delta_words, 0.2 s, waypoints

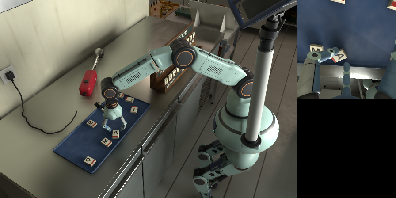R -180 933 848, 0 100 1, 82 -1 57, 101, tips 0 -31 147, 98 57 126, -28 16 146. Base. Camera 971, -1 66 75, 100 1 0

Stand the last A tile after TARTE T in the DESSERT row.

R down 14 near 1 tipaway 0 open 1t500500500i500500500m500500500
